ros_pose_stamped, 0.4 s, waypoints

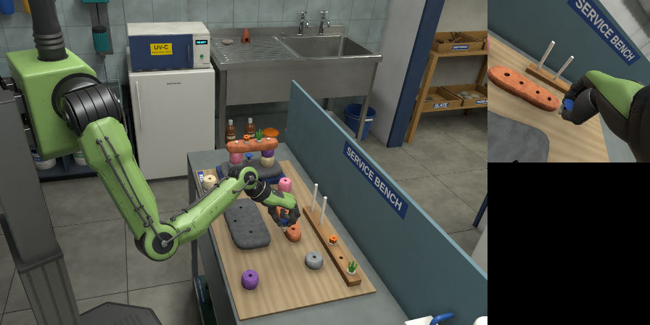R 524 -368 959, 12 -13 -98, 86 -48 16, 11, tips 15 33 124, 24 60 126, 5 59 125, -10 43 56. Base. Camera -159 -1019 1767, 52 66 -54, 80 -60 4
pose: {position: {x: 0.5240, y: -0.3680, z: 0.9587}, orientation: {x: 0.860, y: 0.503, z: 0.019, w: 0.085}}
gripper: {position: 0.0110}
thumb: {thumb_x: 0.0150, thumb_y: 0.0334, thumb_z: 0.1238}
index: {index_x: 0.0244, index_y: 0.0599, index_z: 0.1257}
middle: {middle_x: 0.0054, middle_y: 0.0588, middle_z: 0.1246}
ring: {ring_x: -0.0100, ring_y: 0.0429, ring_z: 0.0558}
base: {forward: 0.0000, left: 0.0000, turn_left: 0.000}

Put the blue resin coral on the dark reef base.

pose: {position: {x: 0.4641, y: -0.2568, z: 0.9535}, orientation: {x: 0.775, y: 0.626, z: 0.029, w: 0.080}}
gripper: {position: 0.0002}
thumb: {thumb_x: 0.0171, thumb_y: 0.0472, thumb_z: 0.1191}
index: {index_x: 0.0223, index_y: 0.0499, index_z: 0.1225}
middle: {middle_x: 0.0061, middle_y: 0.0539, middle_z: 0.1220}
ring: {ring_x: -0.0100, ring_y: 0.0426, ring_z: 0.0560}
